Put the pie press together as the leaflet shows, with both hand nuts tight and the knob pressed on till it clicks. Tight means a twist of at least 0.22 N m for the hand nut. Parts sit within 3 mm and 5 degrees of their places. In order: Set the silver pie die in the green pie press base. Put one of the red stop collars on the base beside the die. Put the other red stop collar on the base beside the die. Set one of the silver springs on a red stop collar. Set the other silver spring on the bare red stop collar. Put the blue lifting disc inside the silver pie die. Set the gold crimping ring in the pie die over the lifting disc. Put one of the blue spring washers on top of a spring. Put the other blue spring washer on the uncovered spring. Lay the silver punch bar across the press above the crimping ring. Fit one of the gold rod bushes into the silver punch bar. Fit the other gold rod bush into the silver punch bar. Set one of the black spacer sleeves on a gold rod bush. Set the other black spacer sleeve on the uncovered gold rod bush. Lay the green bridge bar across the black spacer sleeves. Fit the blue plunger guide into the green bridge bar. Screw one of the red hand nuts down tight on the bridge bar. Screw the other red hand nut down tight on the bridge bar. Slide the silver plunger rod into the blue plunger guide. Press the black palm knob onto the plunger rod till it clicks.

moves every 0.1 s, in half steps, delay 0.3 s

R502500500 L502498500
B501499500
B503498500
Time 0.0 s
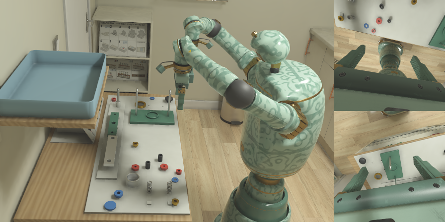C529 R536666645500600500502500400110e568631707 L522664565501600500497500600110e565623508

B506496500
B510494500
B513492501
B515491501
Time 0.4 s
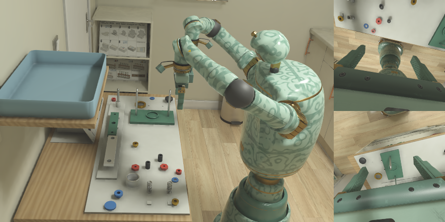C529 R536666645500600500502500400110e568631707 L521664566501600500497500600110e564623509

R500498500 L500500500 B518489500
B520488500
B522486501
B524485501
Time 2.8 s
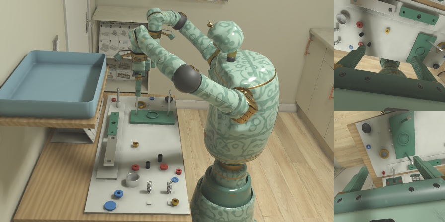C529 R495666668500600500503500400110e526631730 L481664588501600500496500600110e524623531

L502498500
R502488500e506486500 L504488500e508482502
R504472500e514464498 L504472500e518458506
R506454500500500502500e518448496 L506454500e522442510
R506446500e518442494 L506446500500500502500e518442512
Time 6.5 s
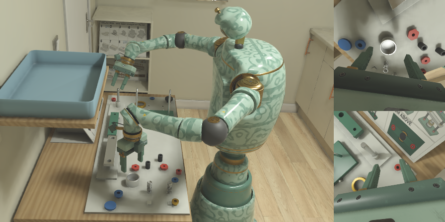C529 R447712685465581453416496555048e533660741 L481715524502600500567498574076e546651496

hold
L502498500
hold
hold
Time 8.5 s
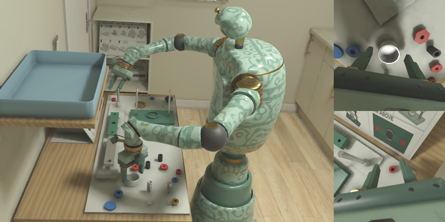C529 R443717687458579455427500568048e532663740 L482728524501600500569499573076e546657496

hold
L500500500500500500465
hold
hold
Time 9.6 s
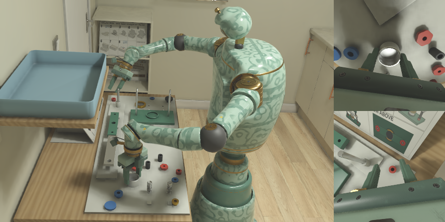C529 R443717687458579455427500568048e532663740 L482730524501600500568499573051e546658496

L509456574
L513466600
L515472608
L515472610e454478536
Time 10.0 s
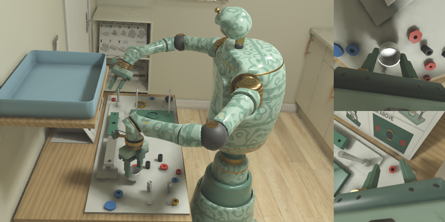C529 R443717687458579455427500568048e532663740 L482722528501600500568499573051e546655496

L515472610
L515472612
L517478612
L515484612500498500500
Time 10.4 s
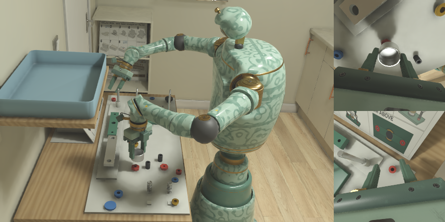C529 R443717687458579455427500568048e532663740 L485716549501600500568499573051e538652502

L517492612
L515496612
L515500612502502500500
L515506612
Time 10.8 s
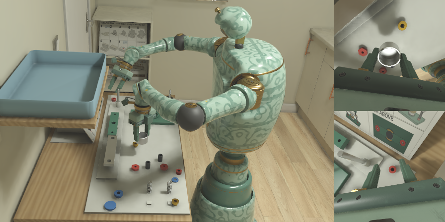C529 R443717687458579455427500568048e532663740 L488711573501600500568499573051e527648513

L515508612
L515508612
L515508612
L517510612
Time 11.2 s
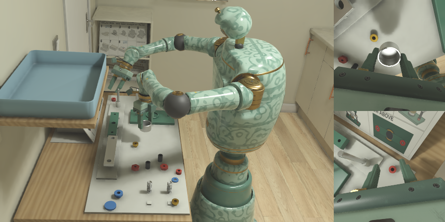C529 R443717687458579455427500568048e532663740 L491712596502600499568499573051e517646530

L515510612
L515508612
L513506604
L513506592
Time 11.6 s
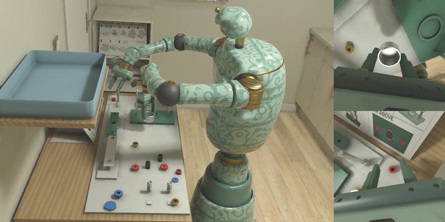C529 R443717687458579455427500568048e532663740 L494714619502600499568499573051e510647550

L509504568
L506502542
L502500518
L500500504
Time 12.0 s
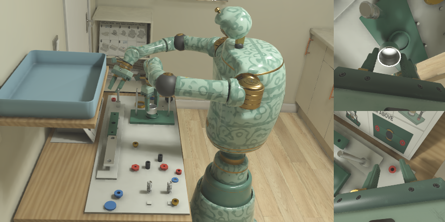C529 R443717687458579455427500568048e532663740 L497716641502600499568499573051e510648572

hold
hold
hold
hold
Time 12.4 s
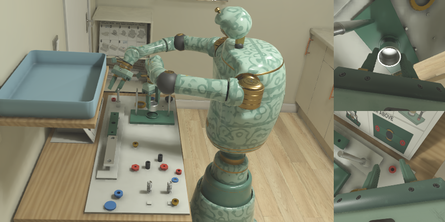C529 R443717687458579455427500568048e532663740 L497716647501600500568499573051e511649577

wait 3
L502508498
L502516498
L504528500
L504532502500500502500
L504528502
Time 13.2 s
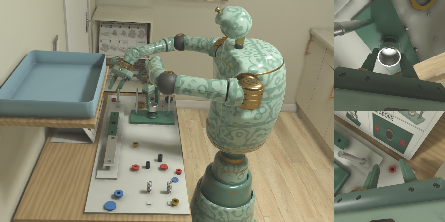C529 R443717687458579455427500568048e532663740 L497717647501600500568499573051e511649577

L500520500
L500516498
L500514498500500500517
hold
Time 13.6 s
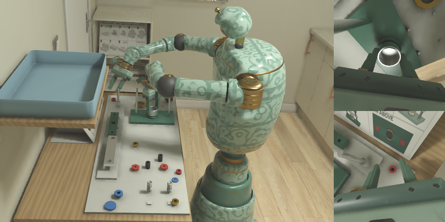C529 R443717687458579455427500568048e532663740 L498723647501600500568500573051e511653577

hold
hold
hold
L502500500
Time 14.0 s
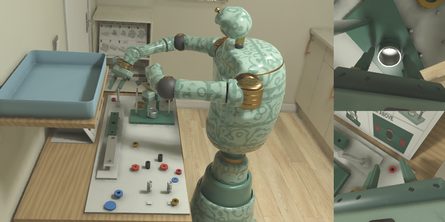C529 R443717687458579455427500568048e532663740 L498726647501600500568500573068e511655577

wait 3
R502506500 L500486500
R502516500 L502474498
R502532500 L506462484498502498500
R500544500 L510458464496504496480
R500544500 L519466432492504492500
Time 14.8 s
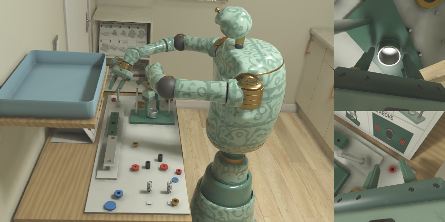C529 R443718687458579455427500568048e532663740 L498724647501600500568500573068e511655577

R500538500 L527480404486506488500
R502526500 L533490392484508486500e497482424
R502516500500500500466 L533490388484508486500e501486422
R502506500 L533492390484506486500
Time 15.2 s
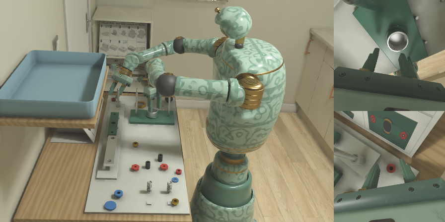C529 R443727687458579455427501568048e532667739 L500717637504600496570500571048e510648571

L533492390482506484500
R500500500 L533496388482508484500
L531498390482508486500
L533502388482508486500
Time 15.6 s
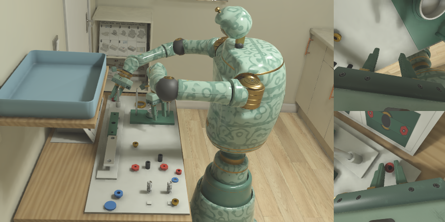C529 R443730687459579455427501568023e532669738 L507715615513598486574500568048e510645555

L533504390482508486500e521494430
L533508388482508488500e523500434
L531508388482508488500e527500434
L531508388482508488500
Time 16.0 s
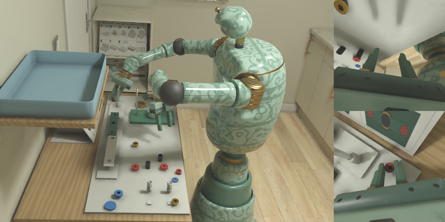C529 R443730687458579455427501568023e532669738 L513715592521594474577500564048e513641540

L531508390484508488500
L531508390482508488500
L531508390482508488500
L529506398484508488500
